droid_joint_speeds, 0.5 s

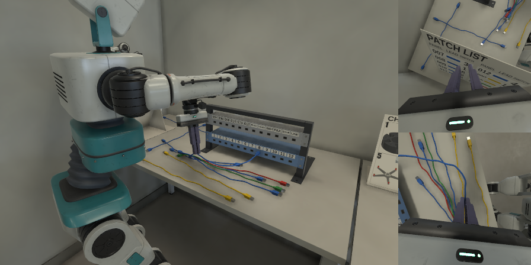R joints 91 13 -104 101 -90 91 7, 378 -65 103, -4 -25 -97, -99 17 -1, 4. L joints 138 91 -121 88 -77 93 135, 414 525 269, 24 -24 -94, -70 -71 0, 23. Torso joints 348. Base. Camera -152 -754 530, 58 73 -36, 78 -62 0

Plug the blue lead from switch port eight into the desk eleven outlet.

[0.39, -0.18, -0.05, -0.12, 0.36, 0.34, -0.23, 1.00, 0.00, 0.00, 0.00, 0.00, 0.00, 0.00, 0.00, 0.82, 0.000, 0.000, 0.000, 0.000]
